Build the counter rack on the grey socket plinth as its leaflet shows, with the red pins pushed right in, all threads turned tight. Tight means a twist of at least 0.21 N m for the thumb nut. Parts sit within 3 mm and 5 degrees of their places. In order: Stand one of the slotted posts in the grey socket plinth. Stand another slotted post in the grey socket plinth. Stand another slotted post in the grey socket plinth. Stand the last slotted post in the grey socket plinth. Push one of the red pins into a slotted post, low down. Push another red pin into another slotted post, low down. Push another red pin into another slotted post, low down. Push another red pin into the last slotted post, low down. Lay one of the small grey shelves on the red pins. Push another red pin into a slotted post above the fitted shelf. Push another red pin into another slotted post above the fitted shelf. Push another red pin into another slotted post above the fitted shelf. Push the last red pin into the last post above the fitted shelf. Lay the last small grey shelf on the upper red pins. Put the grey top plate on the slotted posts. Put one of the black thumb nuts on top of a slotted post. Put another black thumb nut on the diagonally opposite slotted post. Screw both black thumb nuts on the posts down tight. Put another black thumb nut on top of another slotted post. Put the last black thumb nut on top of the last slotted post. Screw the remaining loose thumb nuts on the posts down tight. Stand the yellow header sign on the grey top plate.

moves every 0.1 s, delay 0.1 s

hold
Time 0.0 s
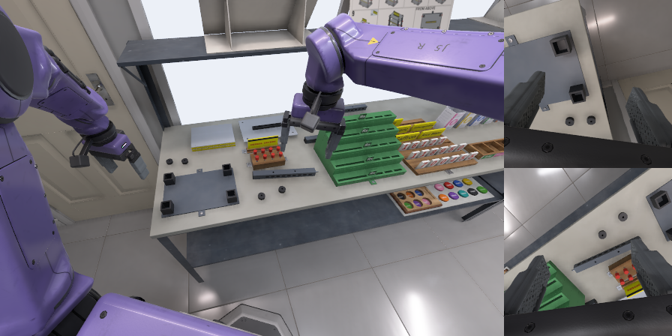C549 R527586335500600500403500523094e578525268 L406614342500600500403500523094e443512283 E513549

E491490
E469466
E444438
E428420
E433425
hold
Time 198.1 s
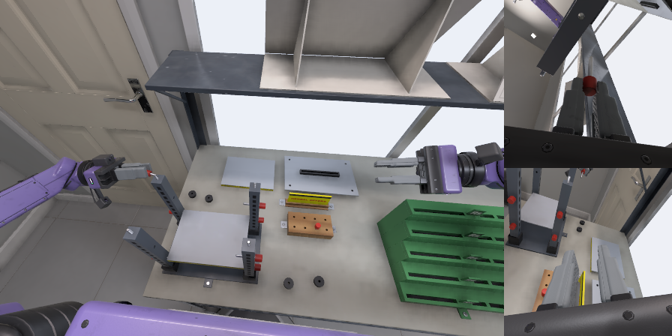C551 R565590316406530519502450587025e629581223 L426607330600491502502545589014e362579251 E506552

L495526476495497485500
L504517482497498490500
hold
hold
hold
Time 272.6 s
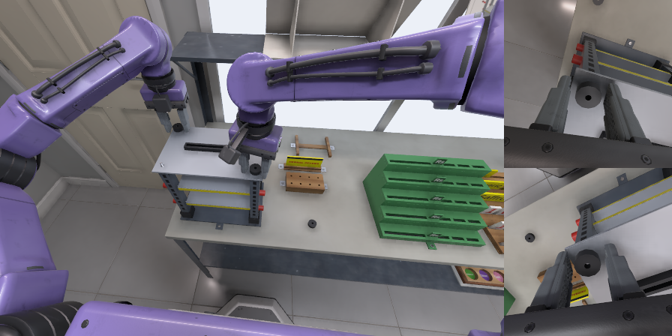C551 R497596322500600500403500524039e560516271 L443596360500600500599500513040e391561298 E506552

R500500500500430500500 L500500499500431500500
R500500500500430500500e521525523 L500500500500431500500e500485495
R500500500500431500500 L500500500500431500500
R500500500500431500500e518528522 L500500500500431500500
R500500500500431500500 L500499500500431500500
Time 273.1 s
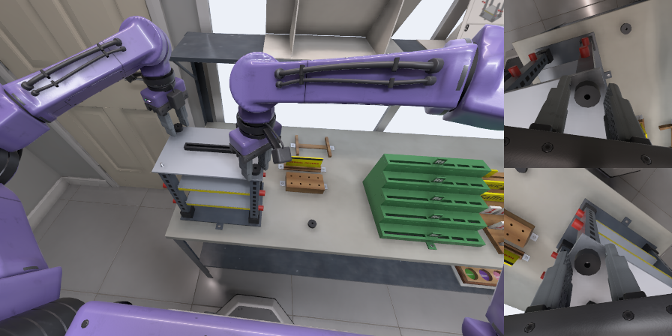C551 R497596322500600500427500431039e569526281 L443596360500600500544500590040e390555296 E506552

R500500500500430500500e514530519 L500499500500431500500e502485495
R500500500501430500500 L500499500500431500500
R500500500501430500500e510531517 L500500500500431500500
R500500500500430500500 L500500500500431500500
R500501500500430500500e506532516 L500500499500431500500e505484494
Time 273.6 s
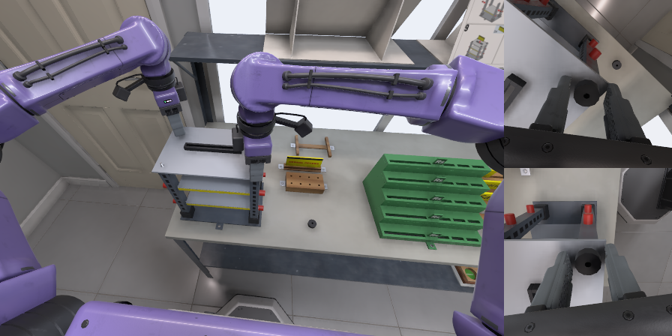C551 R497596322500600500518501402039e575537288 L443596360500600500449500586040e392548294 E506552

R501501500500430500500 L500499499500431500500
R500501500500431500500e503532514 L500499500500431500500e506484494
R500500500501431500500 L500499500501431500500
R500500500501430500500e500532512 L500500500501431500500e508482494
R500500500501430500500 L500500500500431500500
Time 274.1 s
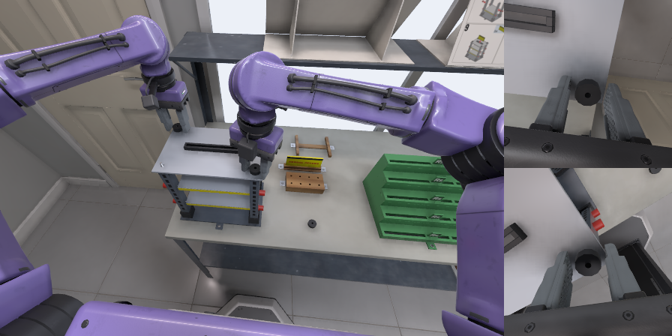C551 R497596322500600500592500462039e576550294 L443596360500600500400500505040e394541292 E506552

R500500500500430500500e496533510 L500500500500431499500e511481494
R500500500500434499500 L500499500500434500500
R500500500500453500500 L500499500501453500500
R500500500501474500500 L500499500500474500500
hold
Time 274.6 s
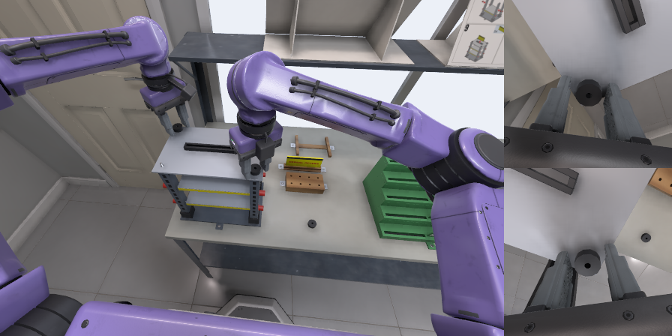C551 R497596322500600500585500553039e575562298 L443596360500600500436500423040e399532289 E506552

hold
hold
R500500500500500500461 L500500500500500500460
hold
L500500499
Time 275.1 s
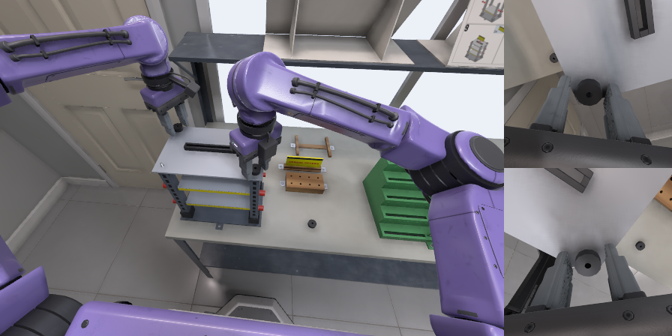C551 R497596322500600501580500559039e575563298 L443596360500600500443500418033e400532289 E506552

hold
R500500500500504500500 L500500499500504500500e496504501
R500500499499523500500e501491498 L500500500500523500500e493510503
R500500500499545500500 L501500500500545500500
R500500500499563500500e504473493 L500500500500563500500e489519507
